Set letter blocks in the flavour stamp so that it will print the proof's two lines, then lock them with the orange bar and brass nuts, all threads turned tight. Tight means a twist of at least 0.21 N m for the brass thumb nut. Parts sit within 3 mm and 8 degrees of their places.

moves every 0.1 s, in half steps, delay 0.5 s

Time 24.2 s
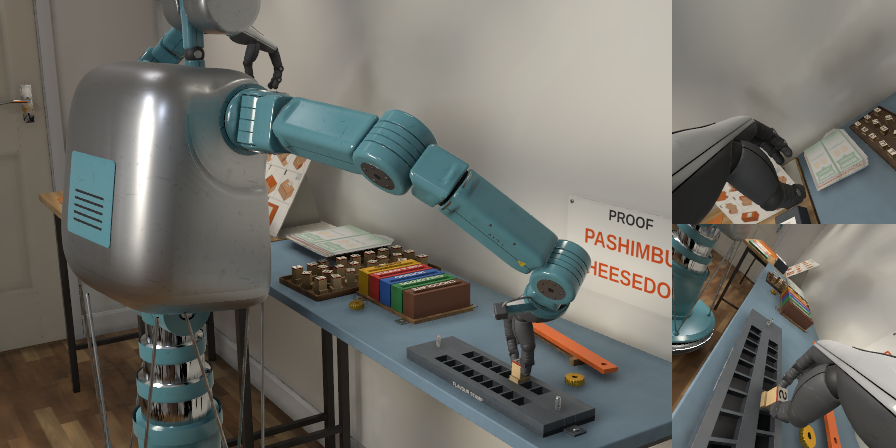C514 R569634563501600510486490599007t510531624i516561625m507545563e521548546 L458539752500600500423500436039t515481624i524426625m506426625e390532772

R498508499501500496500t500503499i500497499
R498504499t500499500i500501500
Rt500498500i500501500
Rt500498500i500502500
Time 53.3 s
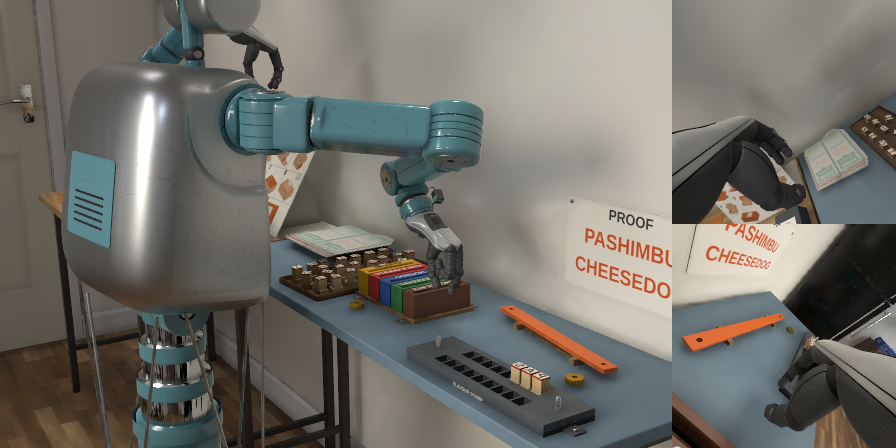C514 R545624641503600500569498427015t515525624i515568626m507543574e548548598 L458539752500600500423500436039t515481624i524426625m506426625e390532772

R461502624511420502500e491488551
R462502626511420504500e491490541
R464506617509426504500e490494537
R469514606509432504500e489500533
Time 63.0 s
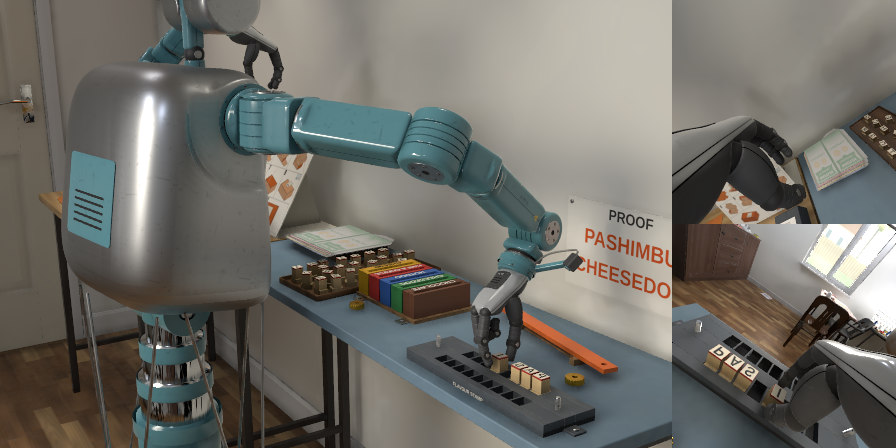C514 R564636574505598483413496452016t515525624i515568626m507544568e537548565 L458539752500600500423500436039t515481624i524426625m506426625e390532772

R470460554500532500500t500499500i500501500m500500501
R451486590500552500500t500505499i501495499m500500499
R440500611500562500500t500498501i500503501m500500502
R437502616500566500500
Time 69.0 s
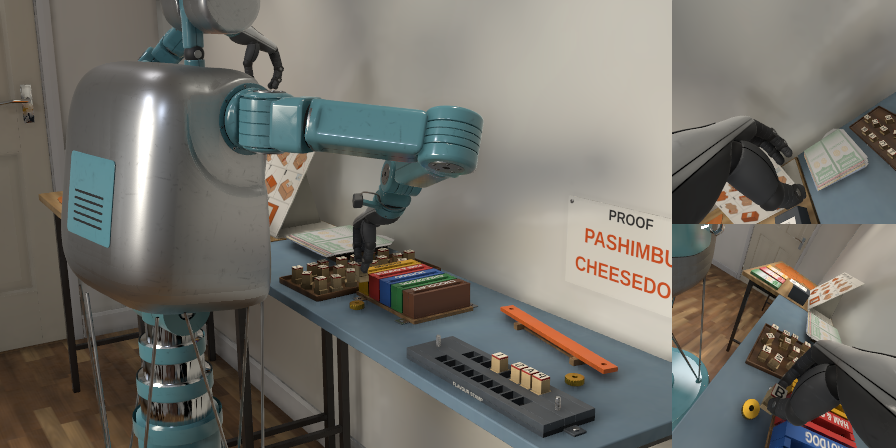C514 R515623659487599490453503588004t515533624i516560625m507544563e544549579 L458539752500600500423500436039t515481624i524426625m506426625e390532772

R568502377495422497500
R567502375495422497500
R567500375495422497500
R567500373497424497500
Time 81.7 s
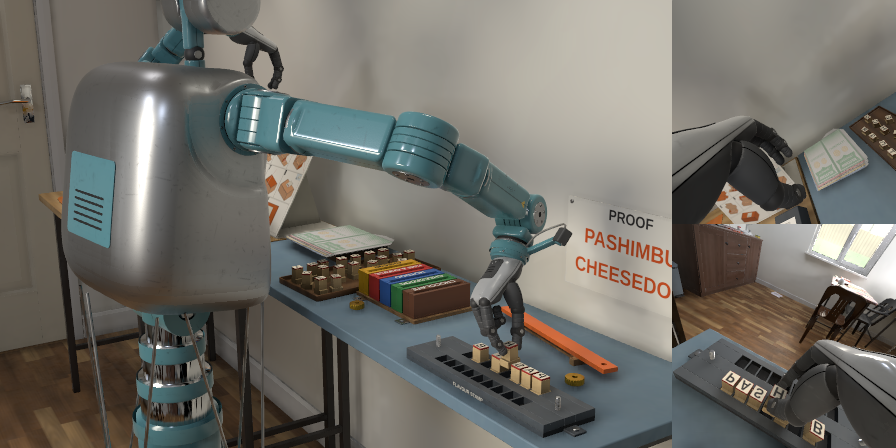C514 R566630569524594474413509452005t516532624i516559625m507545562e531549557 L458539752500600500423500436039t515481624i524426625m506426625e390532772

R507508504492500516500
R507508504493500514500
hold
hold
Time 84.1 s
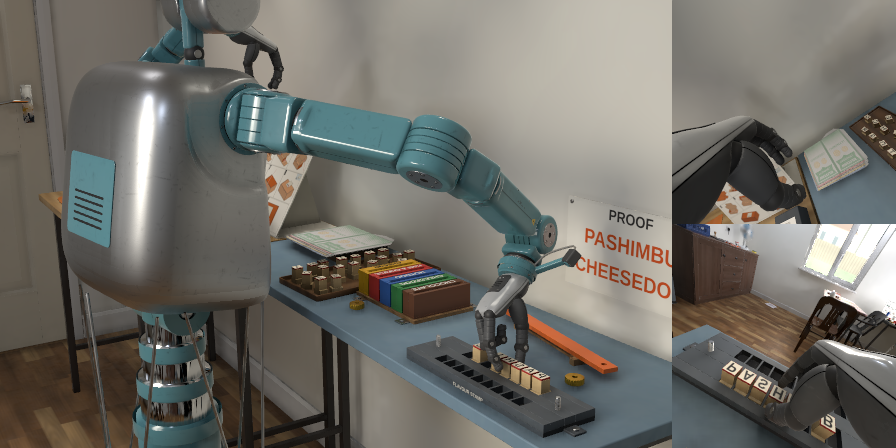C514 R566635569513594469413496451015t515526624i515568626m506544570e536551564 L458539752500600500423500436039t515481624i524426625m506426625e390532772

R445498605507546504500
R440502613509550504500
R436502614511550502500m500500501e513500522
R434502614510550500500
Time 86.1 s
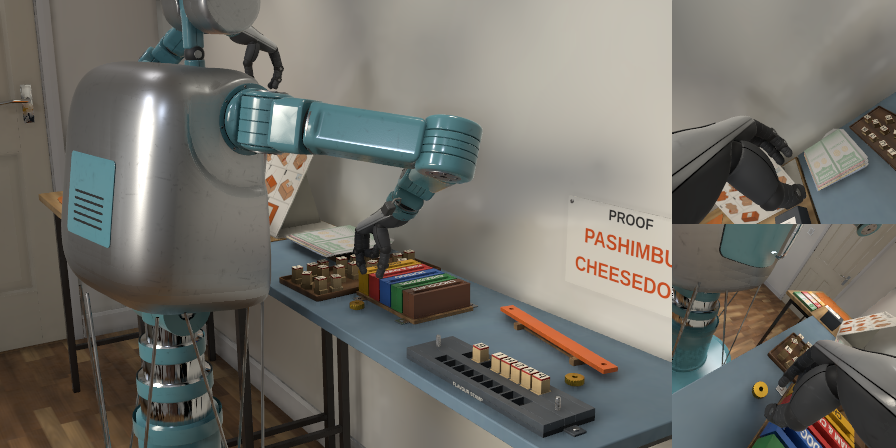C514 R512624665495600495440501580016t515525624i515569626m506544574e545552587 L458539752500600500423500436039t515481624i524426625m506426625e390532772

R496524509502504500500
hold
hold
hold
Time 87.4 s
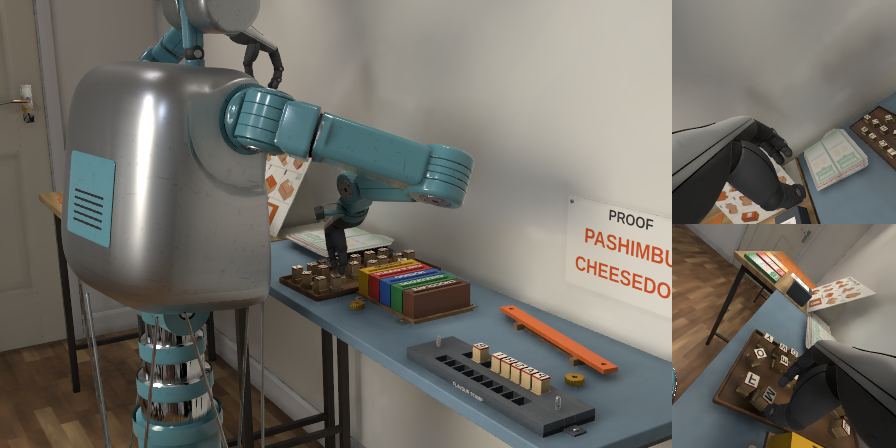C514 R498631689500600500468500595016t515525624i515569626m506544574e543569606 L458539752500600500423500436039t515481624i524426625m506426625e390532772

Rt500504500i500494500
Rt500504500i501494500
Ri501493500
Rt500503499i501495498
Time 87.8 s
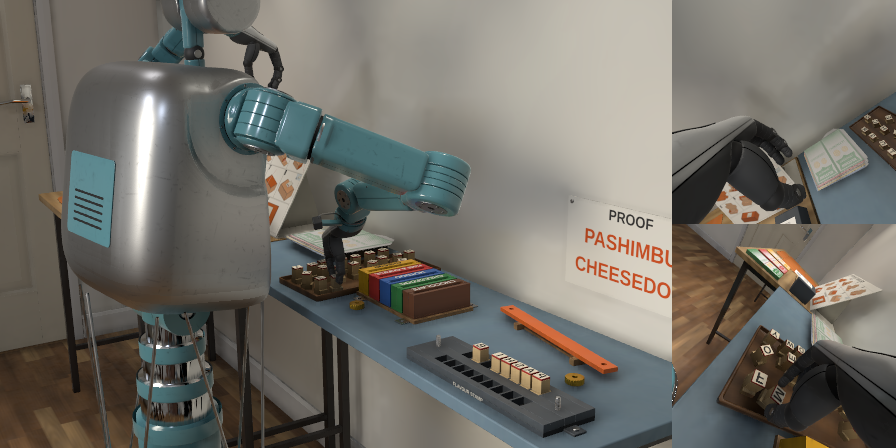C514 R497636689500600499468501595015t515526624i515568626m506544574e542571606 L458539752500600500423500436039t515481624i524426625m506426625e390532772

Rt501510497i502489496m500500497
Rt502518494i503483493
Rt502519494m500500497
R500498500t502519494i502482493m500500497
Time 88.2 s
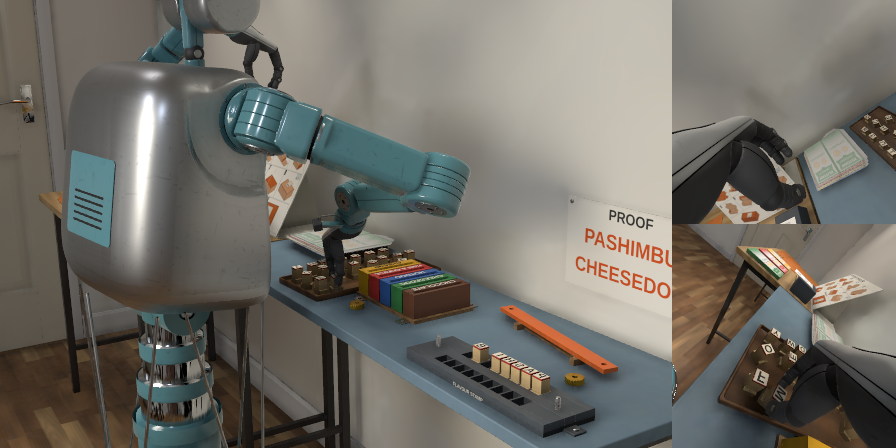C514 R497636689500600500468500595008t515529625i516561626m506544574e542571606 L458539752500600500423500436039t515481624i524426625m506426625e390532772

R500484500m500500497
R500466500m500500497
R502450500m500500497
R507448503
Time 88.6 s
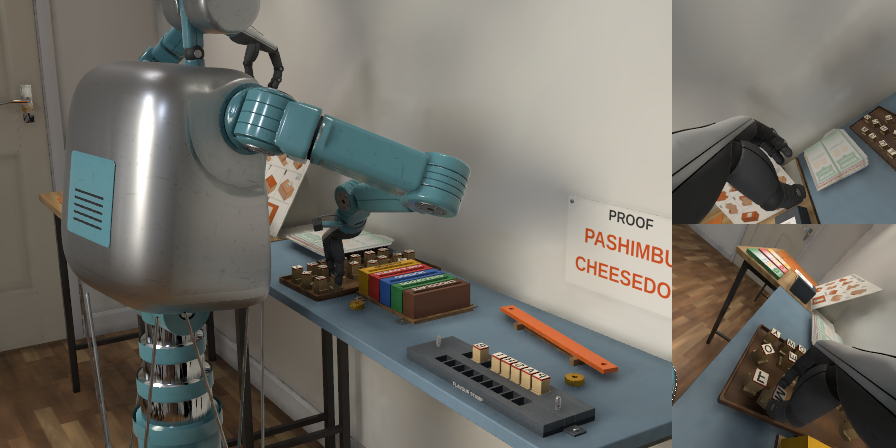C514 R497636689500600500468500595006t515531624i517560625m506544571e542571606 L458539752500600500423500436039t515481624i524426625m506426625e390532772

R532464521m500500497
R559486540e508470519
R583500557m500500497e508470527
R599502565
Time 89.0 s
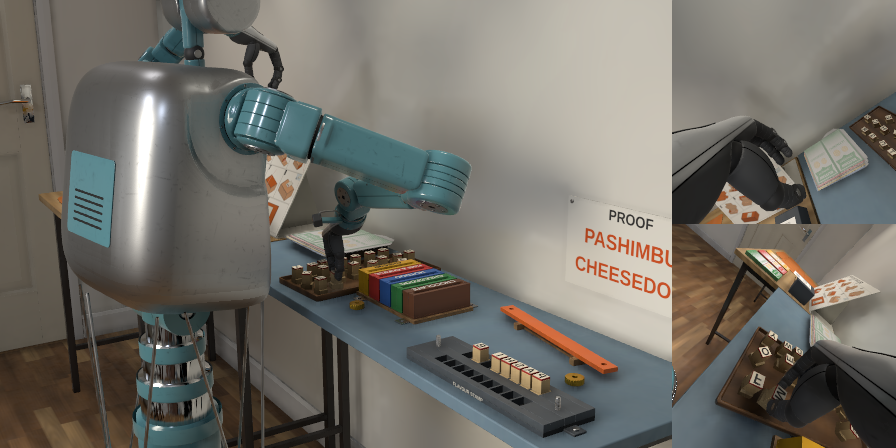C514 R497632689500600500468500595007t515531624i516560625m506544568e544568606 L458539752500600500423500436039t515481624i524426625m506426625e390532772

R607500569
R607498571
R607498571
R604500568
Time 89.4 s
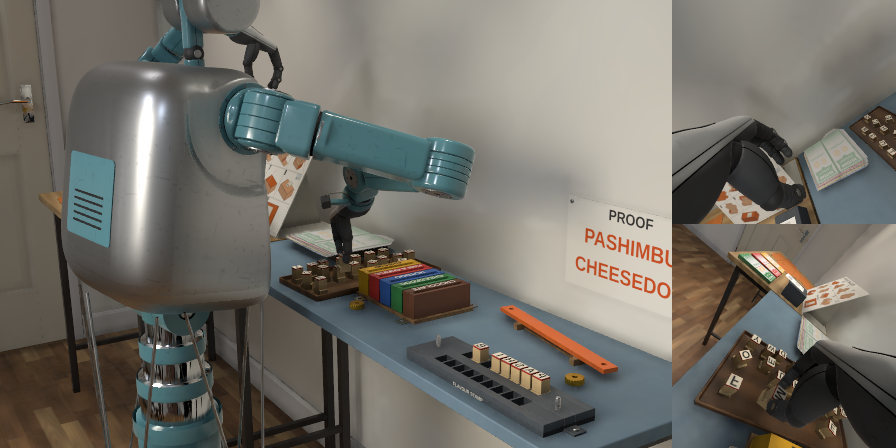C514 R506626694500600499468501595007t515531624i516560625m506544565e545562609 L458539752500600500423500436039t515481624i524426625m506426625e390532772

R594502560
R577502550
R548508530
R519516510
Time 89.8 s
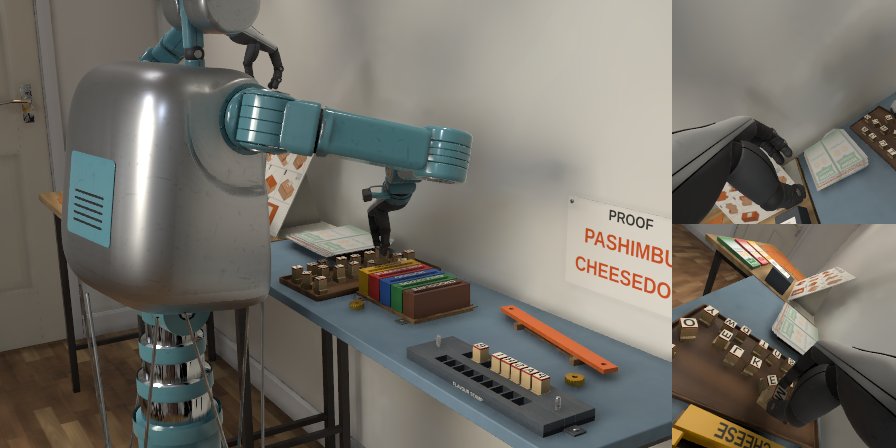C514 R528626709500600499468501595007t515531624i516560625m507544564e544561619 L458539752500600500423500436039t515481624i524426625m506426625e390532772

R504532501
R502544500
R500538500e491514506
R500524500e497506503
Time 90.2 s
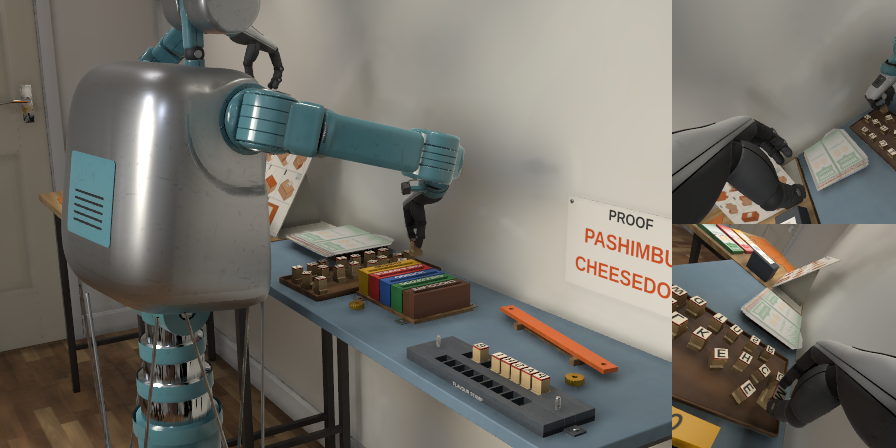C514 R546626721500600500468500595007t515531624i516560625m507544564e540564632 L458539752500600500423500436039t515481624i524426625m506426625e390532772

R500514500e497504503
R500514500
R500510500
hold
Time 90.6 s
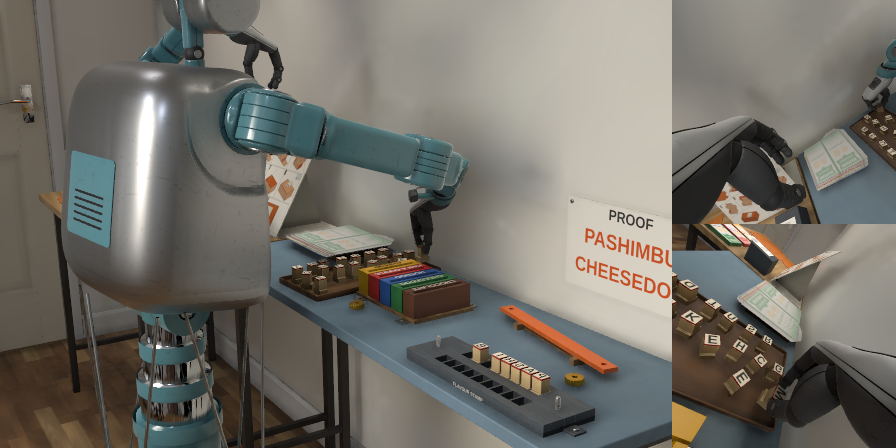C514 R547633721500600500468500595007t515531624i516560625m507544564e538567633 L458539752500600500423500436039t515481624i524426625m506426625e390532772

R500502500
hold
hold
hold
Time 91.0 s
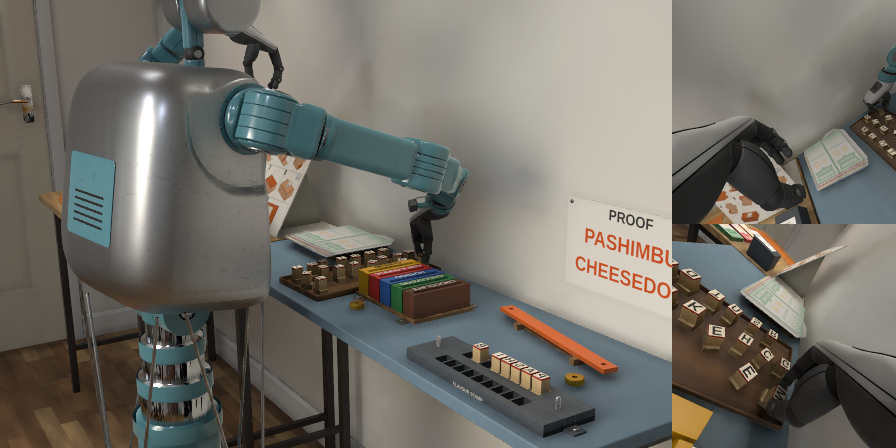C514 R547636721500600500468500595007t515531624i516560625m507544564e537568634 L458539752500600500423500436039t515481624i524426625m506426625e390532772

Rt501509497i501491497
Rt499500500i500499500
Rt500499500i500501500
Rt500499500i500502500
Rt501498500i500502500
Ri500502500
Rt500496500i499506500m500500502
Rt500498500i500505500m500497504
Rm500499507
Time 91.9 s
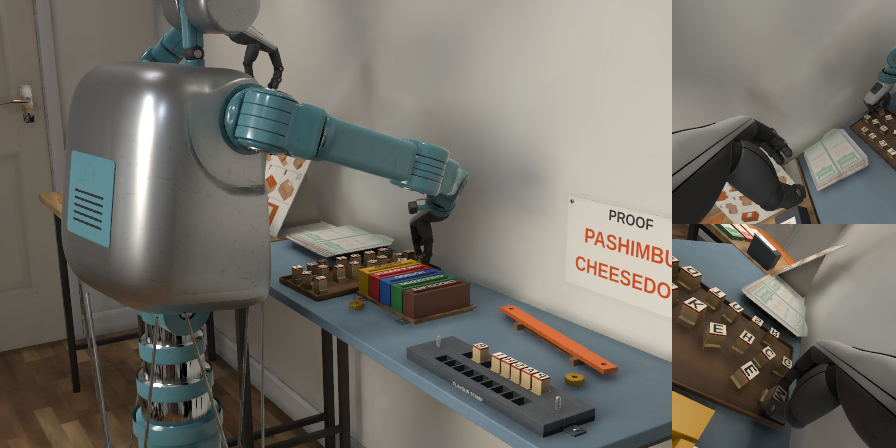C514 R547636721500600500468500595010t515528624i515562626m507544564e537569634 L458539752500600500423500436039t515481624i524426625m506426625e390532772

Rm500500505
R500490500m500500504
R500472500m500500502
R500456500500510500500m500500502
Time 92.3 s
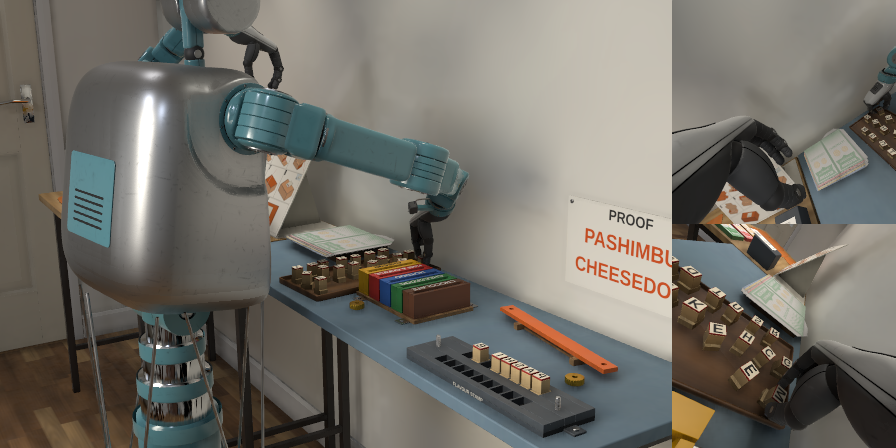C514 R547637721500600500468500595015t515525624i515567626m507544565e537569634 L458539752500600500423500436039t515481624i524426625m506426625e390532772

R500452498500526500500m500500502
R500464498500544500500m500500502
R499484496500560500500m500501502
R497498497500568502500e507500478
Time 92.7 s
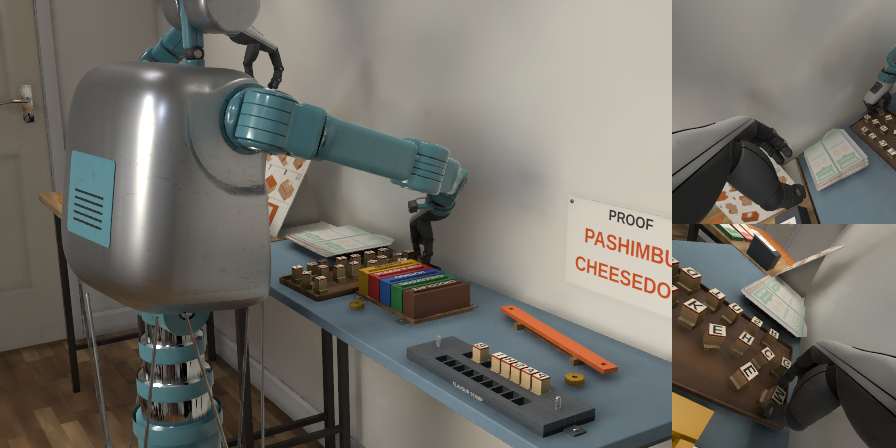C514 R547634721500600500468500595015t515525624i516568626m507543571e538567633 L458539752500600500423500436039t515481624i524426625m506426625e390532772

R495502497500578502500e494540483
R499504496500590500500
R501502498501600498500
R500500500501604498500
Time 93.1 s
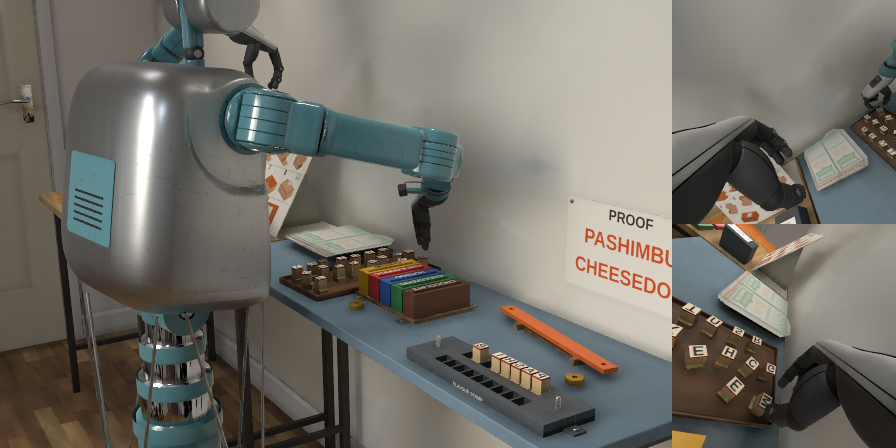C514 R547627721501600499497501600015t515525624i516568626m507543573e542560628 L458539752500600500423500436039t515481624i524426625m506426625e390532772

R500504498500600500500
R499508496500588500500
R499514496500564498500
R498514499500534498500
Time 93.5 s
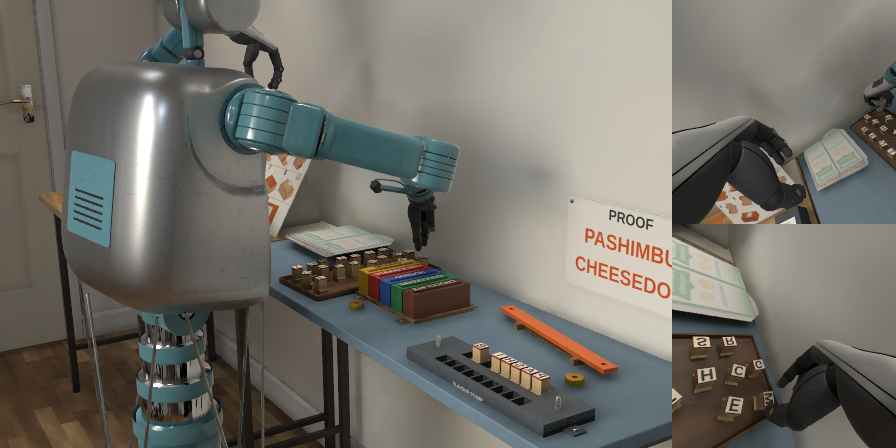C514 R546627720500600500563500578016t515525624i516568626m507544574e540568628 L458539752500600500423500436039t515481624i524426625m506426625e390532772

R500512500
hold
R500502500498500500500
hold
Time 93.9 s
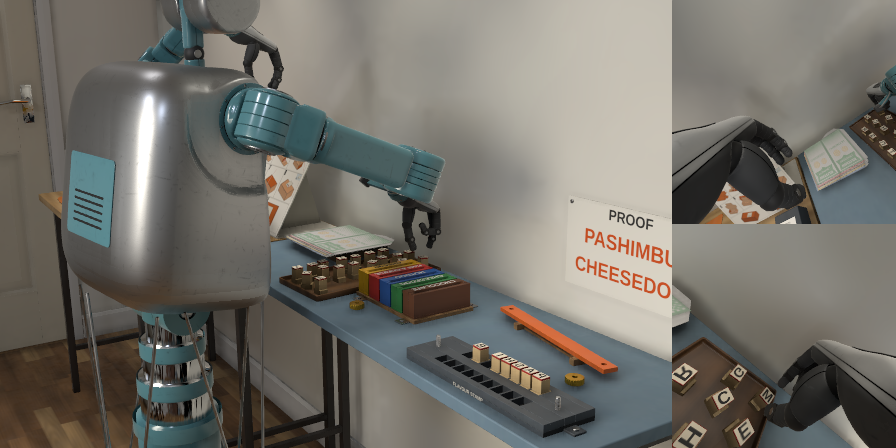C514 R546629720500600500593500537016t515525624i516568626m507544574e534573637 L458539752500600500423500436039t515481624i524426625m506426625e390532772

R498500500500500500500
R500500500
hold
R505502505
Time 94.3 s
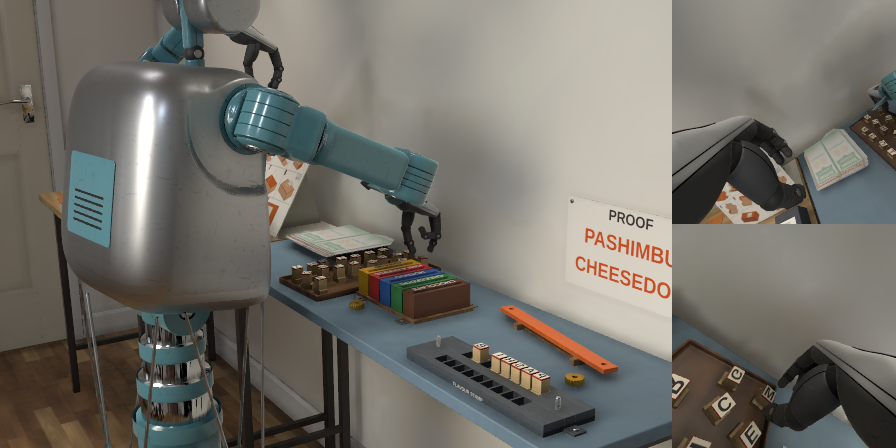C514 R546630719500600500595500532016t515525624i516568626m507544574e532574639 L458539752500600500423500436039t515481624i524426625m506426625e390532772

R506506509
R506518509
R503528505
R500528502
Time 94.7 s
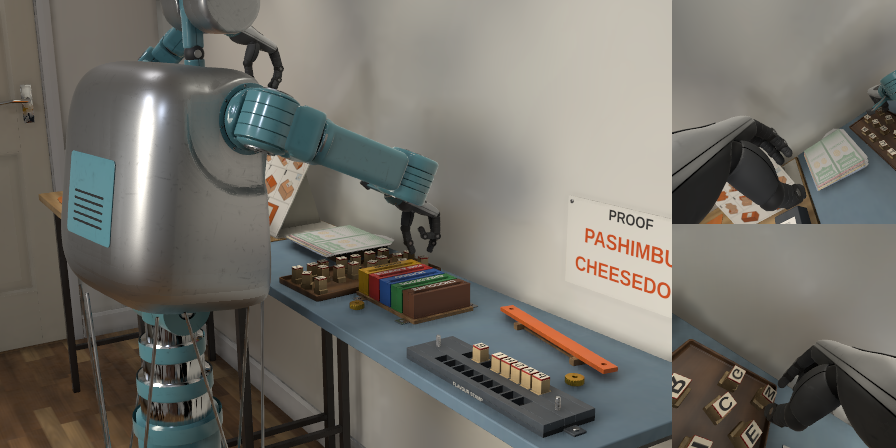C514 R546630720500600500595500532016t515525624i516568626m507544574e532574639 L458539752500600500423500436039t515481624i524426625m506426625e390532772

R500522500t500502500i500496500
Rt500505500i500494500
Ri500494500
R500500500t500504500i500494500
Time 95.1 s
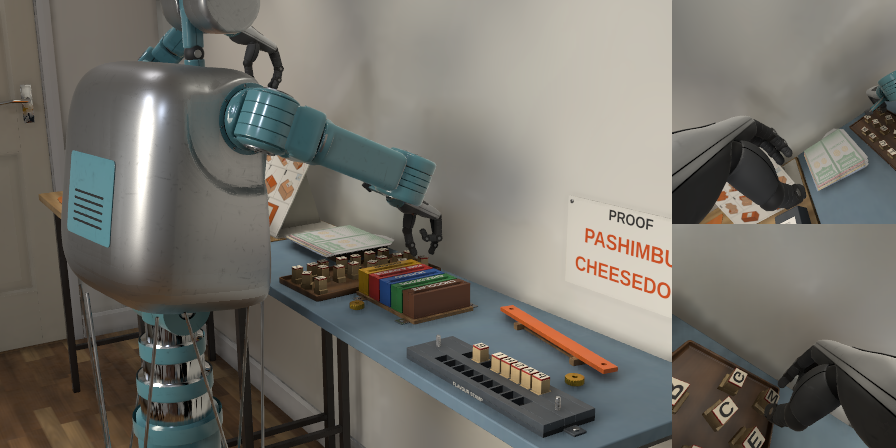C514 R547634721500600500595500532016t515525624i516568626m507544574e531575640 L458539752500600500423500436039t515481624i524426625m506426625e390532772

Rt500504500i501494500
Ri501493500
Rt500503499i501495498
Rt501510497i502489496m500500497
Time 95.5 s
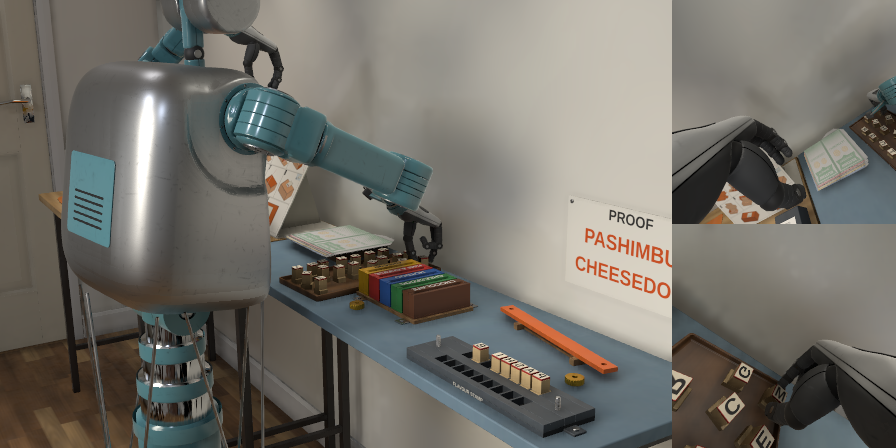C514 R547636721500600500595500532009t515529624i516563626m507544574e530576641 L458539752500600500423500436039t515481624i524426625m506426625e390532772

Rt502518494i503483493
Rt502519494i503483493m500500497
R500498500t501519494i502482493m500500497
R500486500t502518494m500500497e508488500
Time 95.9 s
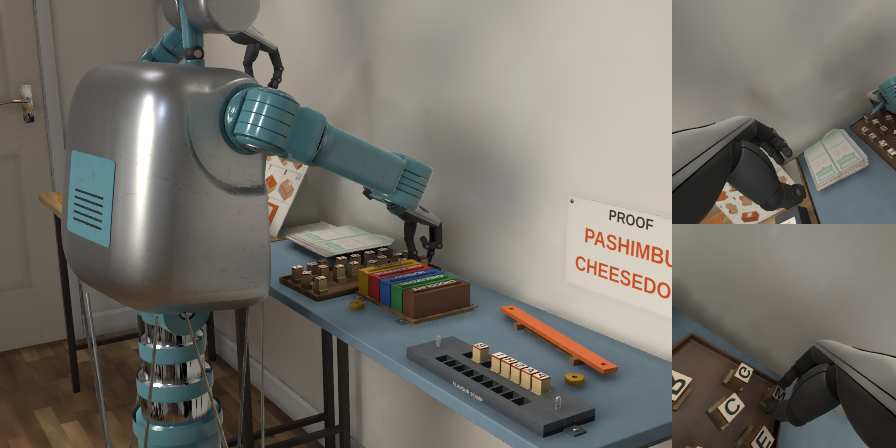C514 R547636721500600500595500532007t515530625i516559627m507544574e530576641 L458539752500600500423500436039t515481624i524426625m506426625e390532772

R500470500m500500497
R500442500m500500497
R500424498
R502430483m500500497
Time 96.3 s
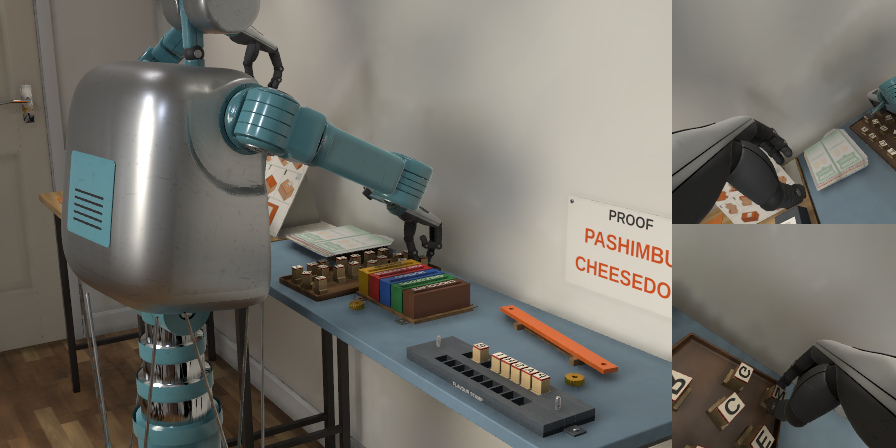C514 R547636721500600500595500532005t515531624i517558626m507544570e530576641 L458539752500600500423500436039t515481624i524426625m506426625e390532772

R503452460500498500500
R508476422499496502500m500500497e538488425
R513492388499496502500e542492391
R515500369499496502500e538494372
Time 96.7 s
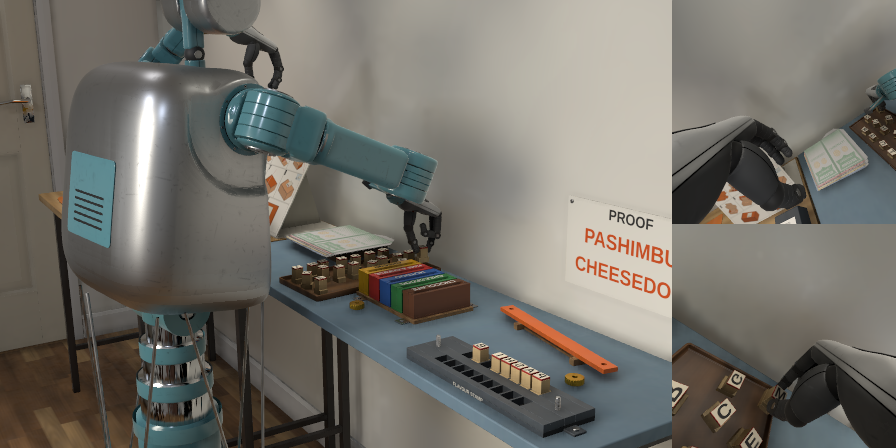C514 R547626721500600500595500532005t515531624i516558626m507544567e533571640 L458539752500600500423500436039t515481624i524426625m506426625e390532772

R512502366499494502500m500501499e526494366
R512502368499494502500e516486365
R514502365497494503500
R514502365497496505500
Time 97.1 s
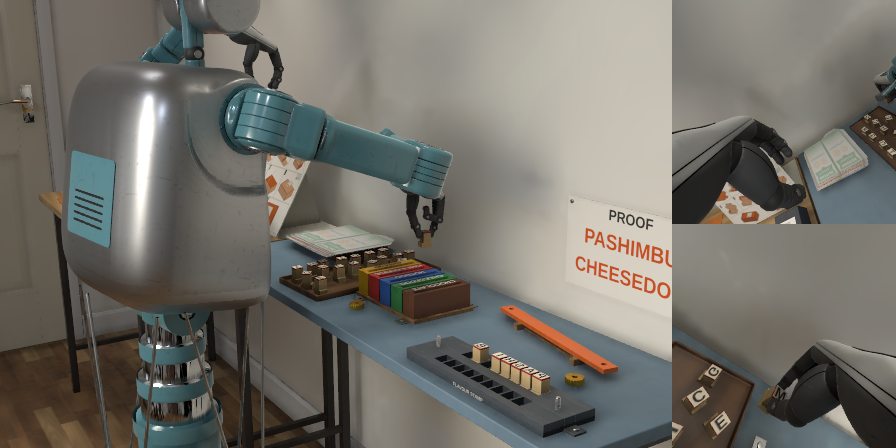C514 R549619706500600500594500534005t515531624i516558626m507544564e540569625 L458539752500600500423500436039t515481624i524426625m506426625e390532772

R512500366499496504500
R512500368499494502500
R514500367499494502500
R514500367499496502500
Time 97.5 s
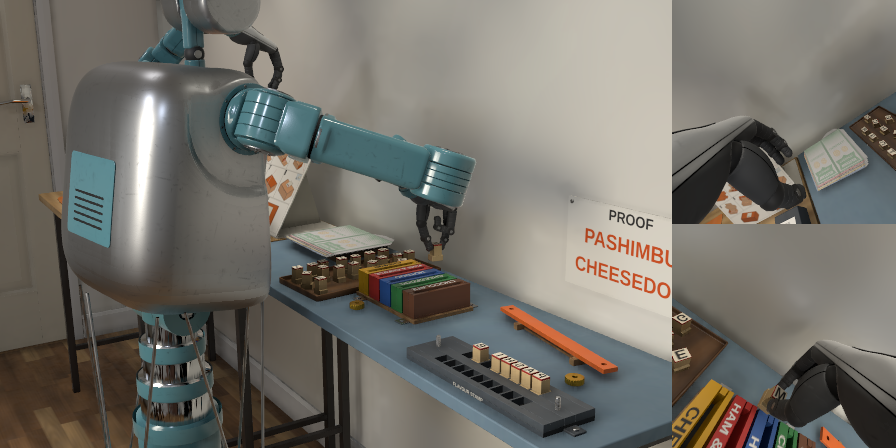C514 R551619678499600499593502538005t515531624i516558626m507545563e544566597 L458539752500600500423500436039t515481624i524426625m506426625e390532772

R514500367499496502500
R512500368499494502500
R514500367499494502500
R514500365499496502500e412424430
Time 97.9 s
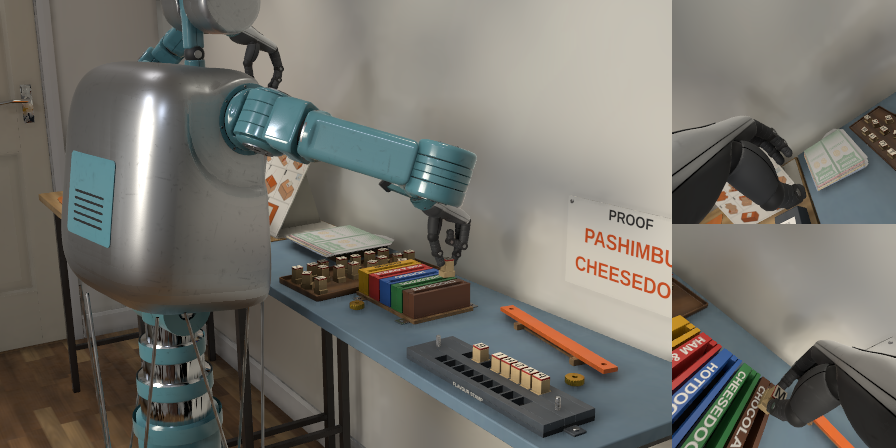C514 R555619647496600499591504541005t515531624i516558626m507545563e537557568 L458539752500600500423500436039t515481624i524426625m506426625e390532772

R514500365499496502500e413434446
R514500367499496502500
R513500370499494502500
R511502378499494502500
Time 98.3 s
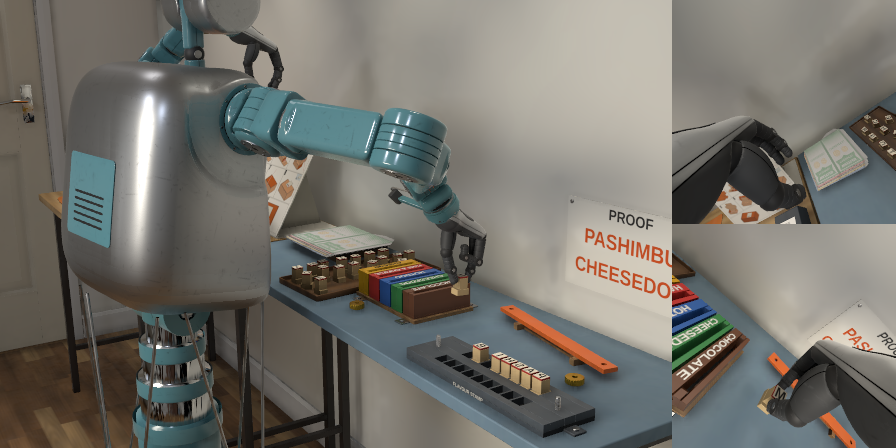C514 R557619623495600498589505545005t515531624i516558626m507545563e521542546 L458539752500600500423500436039t515481624i524426625m506426625e390532772

R512502394499496502500
R509514432
R505526470
R501532494
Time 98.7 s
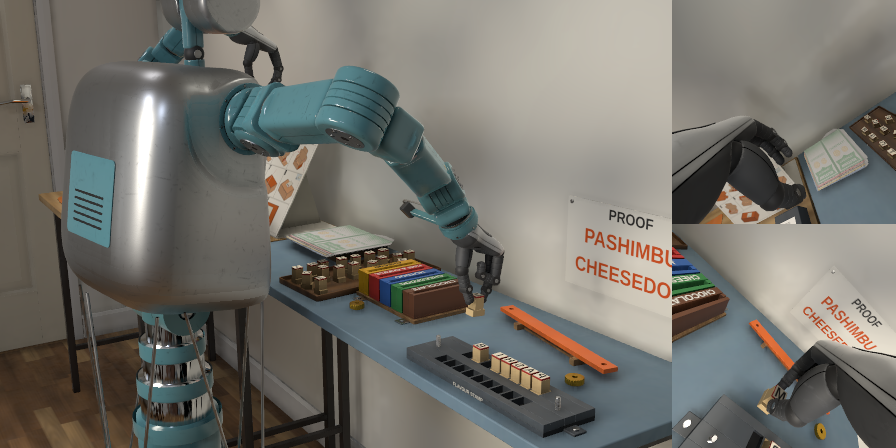C514 R560619591494600496587507548005t515531624i516558626m507545563e505528538 L458539752500600500423500436039t515481624i524426625m506426625e390532772

R500526500
R500514502
hold
hold
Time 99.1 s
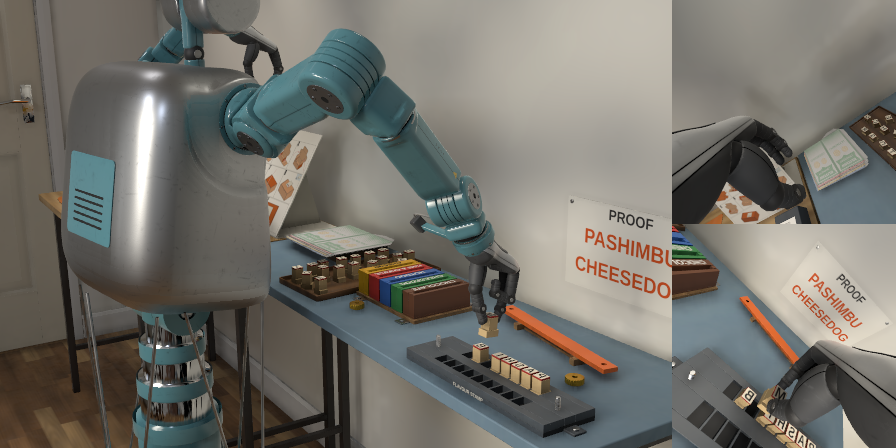C514 R561622579493600496587508549005t515531624i516558626m507545563e503521539 L458539752500600500423500436039t515481624i524426625m506426625e390532772

R500512502
R500526502
R502532500500502500500
R502528500
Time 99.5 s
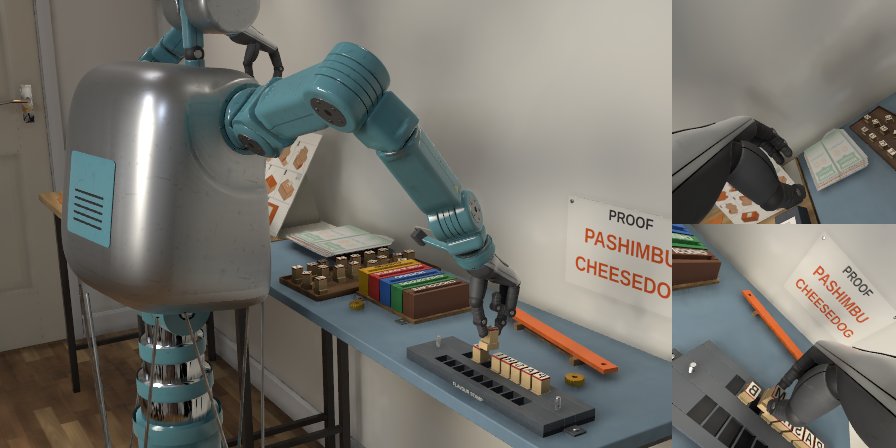C514 R561626579493600496587508549005t515531624i516558626m507545563e504524538 L458539752500600500423500436039t515481624i524426625m506426625e390532772

R500520500
R500514500
R502508501
R505504503501500498500
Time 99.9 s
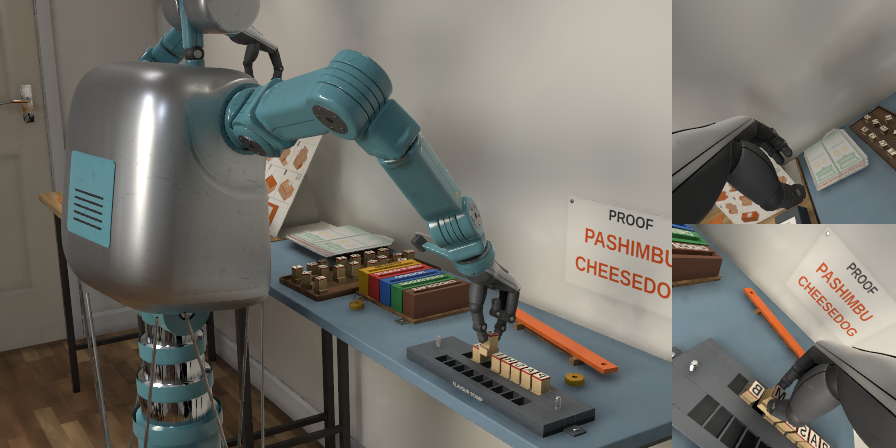C514 R562631579493600496587508548005t515531624i516558626m507545563e505528538 L458539752500600500423500436039t515481624i524426625m506426625e390532772

R500504498504500489500
R493506496508500484500
R493506497509500488500
hold
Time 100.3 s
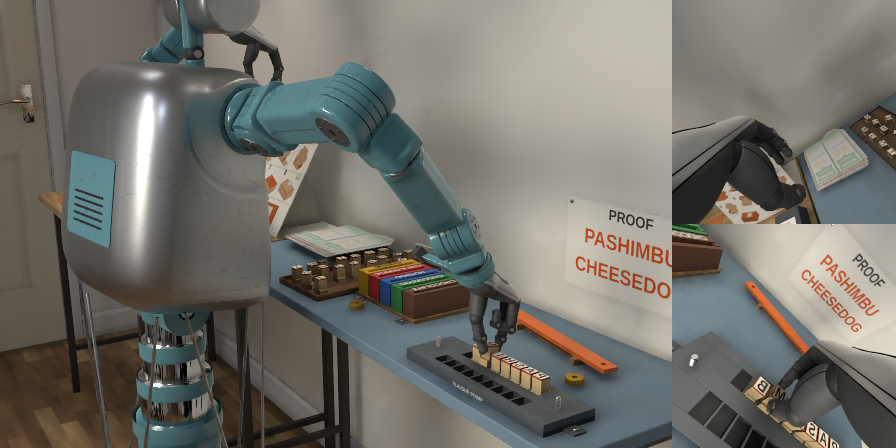C514 R562633580493600496587508548005t515531624i516559626m507545563e506531538 L458539752500600500423500436039t515481624i524426625m506426625e390532772

hold
hold
hold
hold
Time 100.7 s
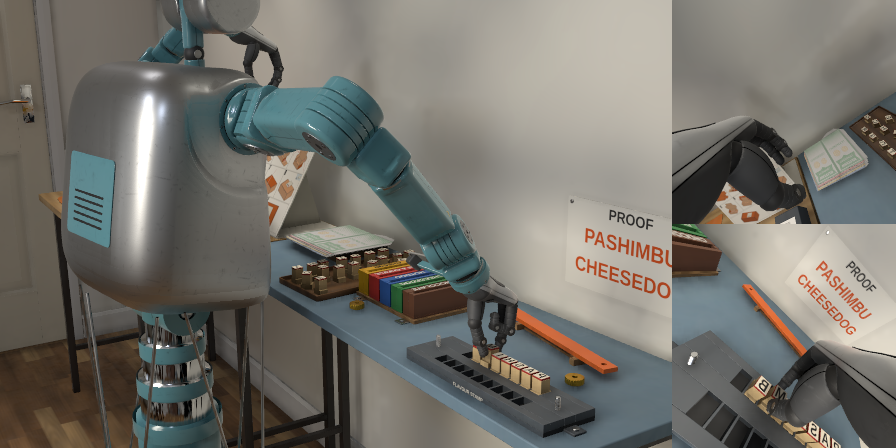C514 R561634579501600501587499549005t515531624i516559626m507545563e500536534 L458539752500600500423500436039t515481624i524426625m506426625e390532772

R500504500501500496500
R498508499t502514496i502486495
R498508499501500498500t501505499i501495499
Rt500499500i500501500
Rt500499500i500501500
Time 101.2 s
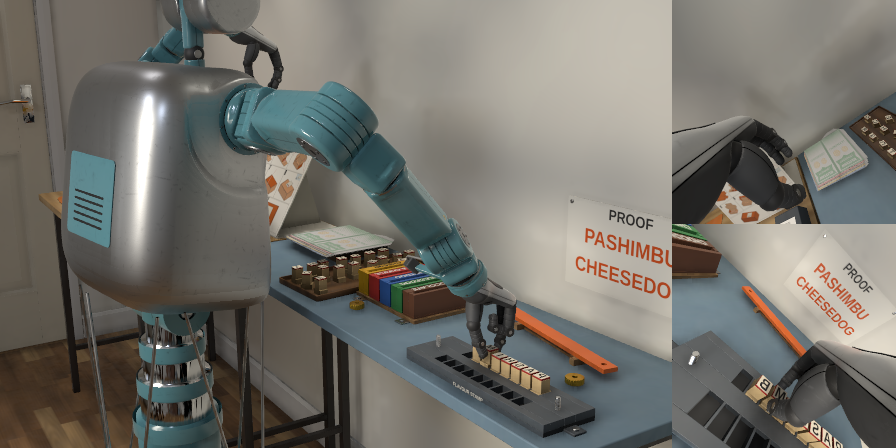C514 R561634579501600501587499549005t515531624i516559626m507545563e500536534 L458539752500600500423500436039t515481624i524426625m506426625e390532772

Rt500498500i500502500
Rt500498500
Rt500494500i499507499m500500502
Rm500501504
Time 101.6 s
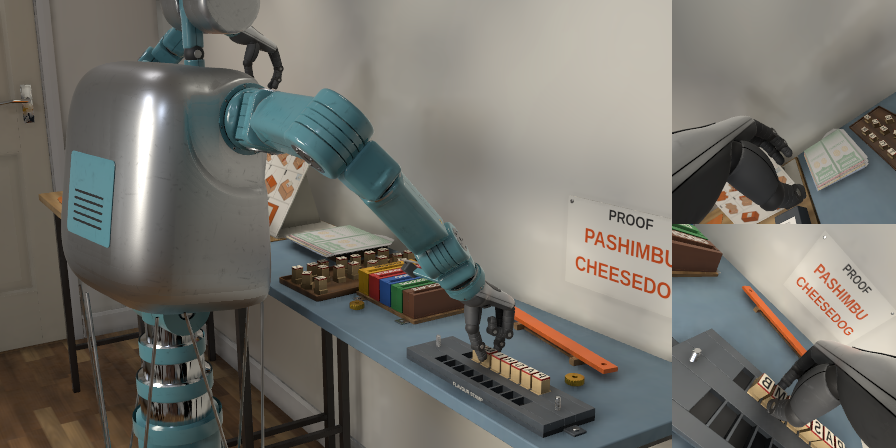C514 R561636579503600502587496549008t515530624i516560626m507545563e498539533 L458539752500600500423500436039t515481624i524426625m506426625e390532772

Rt500497500m500498507
Rt500501500i500502500m499499504
R500496500m499497505
R500482500t500501500m500499504
R499464502
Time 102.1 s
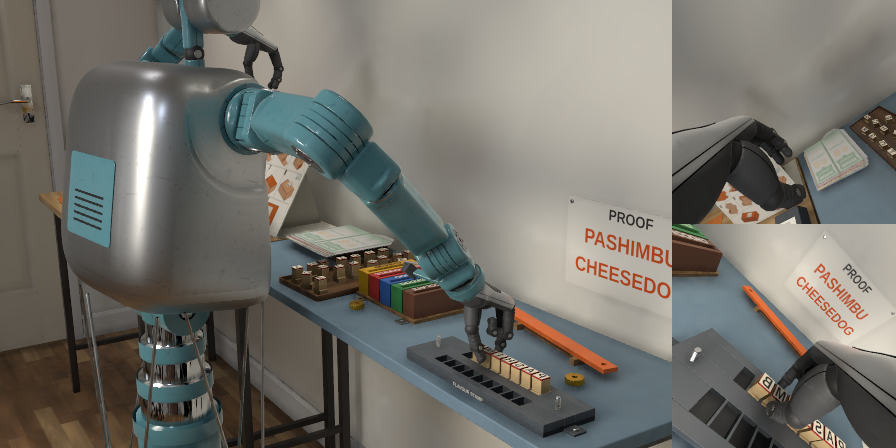C514 R561636579503600502587496549013t515526624i515564625m507545564e498539533 L458539752500600500423500436039t515481624i524426625m506426625e390532772

R496446509500498500500
R493438522502494500500m500501502
R481458560502482501500
R468484598502472501500
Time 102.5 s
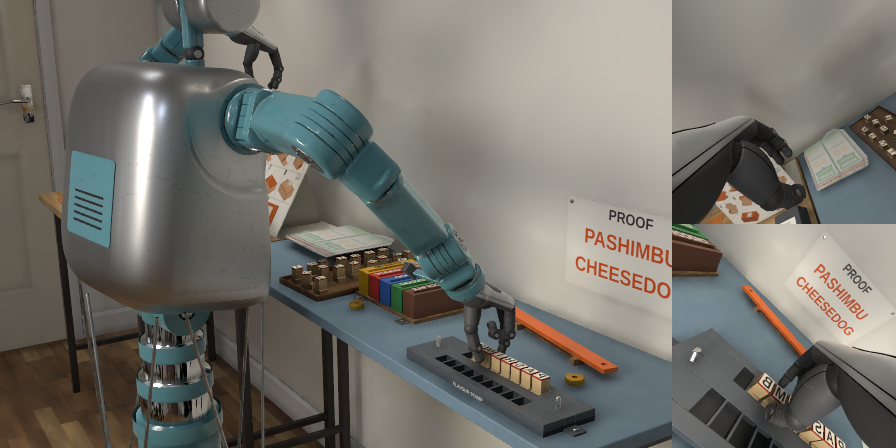C514 R561635579503600502587496549015t515526624i515568625m506543570e498537533 L458539752500600500423500436039t515481624i524426625m506426625e390532772

R460498620503466503500
R460500627503464503500
R456502627503464503500
R456502627503464503500
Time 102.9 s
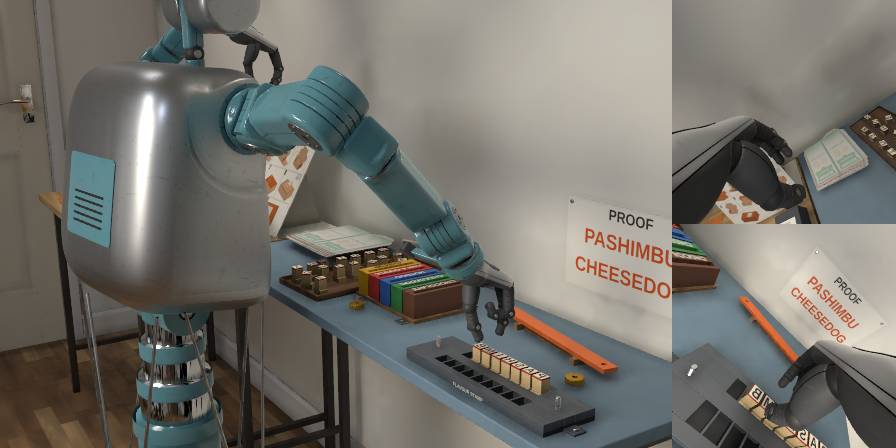C514 R560624582503600502586496551015t515526624i515568625m507543573e498528535 L458539752500600500423500436039t515481624i524426625m506426625e390532772

R458502627503464505500
R458502629501464506500
R458502629501464506500
R458500629503462503500
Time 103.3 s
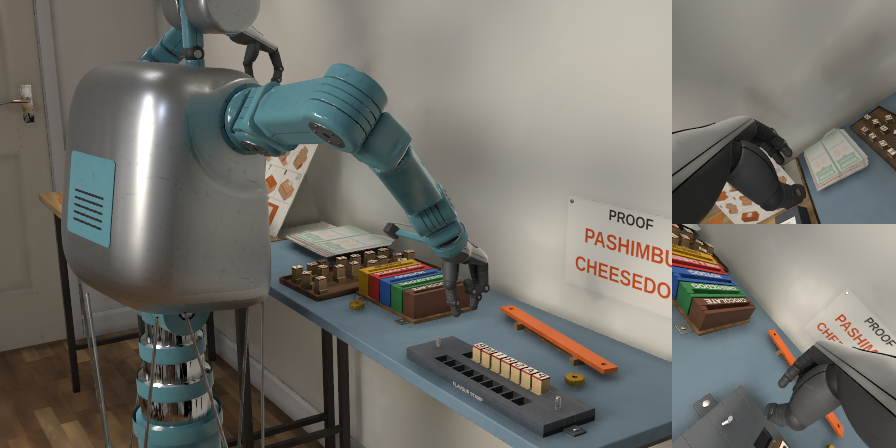C514 R550623611500600505568497573015t515526624i515568625m507543574e508533538 L458539752500600500423500436039t515481624i524426625m506426625e390532772

R458500627503464503500
R458500627501464504500e568556599
R456500629501464504500e563550613
R459500631501464504500
